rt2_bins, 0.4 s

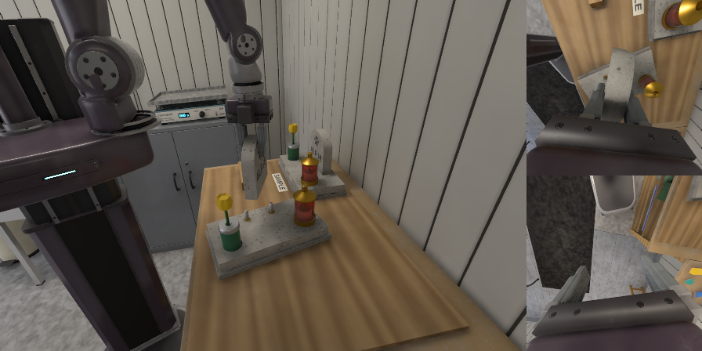R 345 -55 348, 0 0 -100, 0 100 0, 94. L 143 442 233, 0 0 -100, 66 75 0, 34. Base. Camera 635 205 460, -78 41 -48, 50 87 -7

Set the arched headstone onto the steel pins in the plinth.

0 128 128 128 128 128 128 0 138 125 131 128 128 70 190 128 128 128
